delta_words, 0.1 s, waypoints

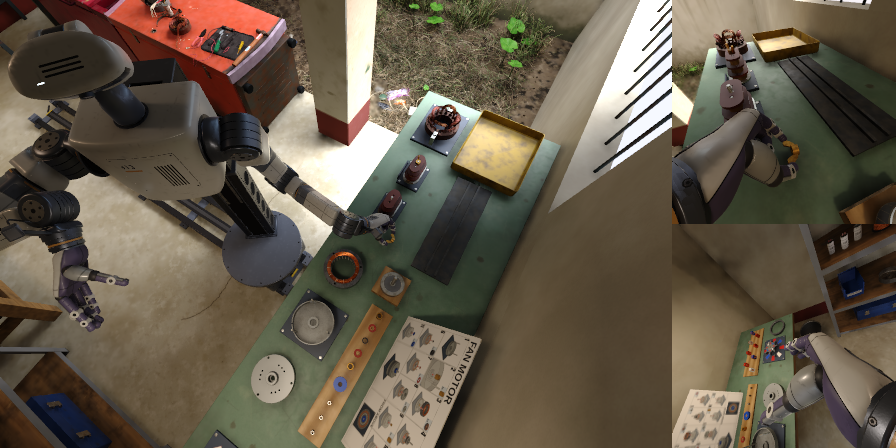R -515 637 93, 77 43 -47, -62 33 -72, 96, tips 15 -12 123, 21 106 124, 4 106 125, -13 107 122, -28 104 102. L 140 1046 380, 42 85 -33, -58 -3 -81, 22, tips 15 -21 124, 15 -73 126, 6 -44 66, -10 -41 59, -21 -40 54. Base. Camera 1082, -4 92 38, 100 5 0

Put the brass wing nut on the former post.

R right 0 L right 1 up 25 away 2 tipaway 3 cw 4 tipleft 4 close 15t500495499i501505499m500500501r500499500l500500500 B500500500
